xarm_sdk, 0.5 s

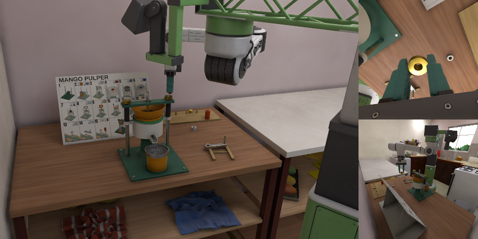R 699 -191 244, 0 0 -100, 58 -81 0, 29. Base. Camera -175 910 703, 55 -74 -40, -79 -61 4
arm.set_servo_cartesian([699.2, -191.3, 243.8, 179.9, -0.3, 35.7])
arm.set_gripper_position(259)
base.move(0.0, 0.0, 0.0)

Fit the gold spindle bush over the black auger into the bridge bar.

arm.set_servo_cartesian([678.7, -80.2, 298.7, 180.2, -0.4, 49.6])
arm.set_gripper_position(7)
